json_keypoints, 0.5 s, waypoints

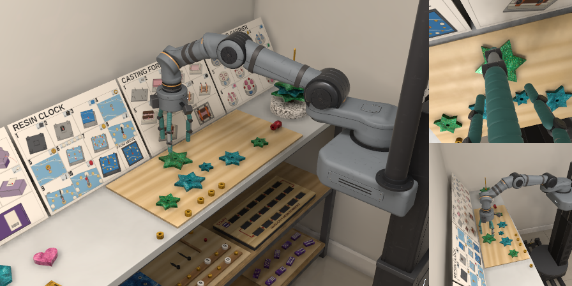R 711 132 92, 1 0 -100, 49 -87 1, 88. Base. Camera -407 1315 1075, 53 -67 -52, -78 -63 1
{"arm": {"points": [709.9, 132.4, 212.0, 684.2, 179.0, 91.7, 736.9, 85.2, 92.3]}, "base": [0.0, 0.0, 0.000]}

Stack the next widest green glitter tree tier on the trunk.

{"arm": {"points": [709.7, 129.0, 212.7, 684.1, 176.2, 92.6, 736.8, 82.4, 92.7]}, "base": [-0.1, -0.8, -0.001]}
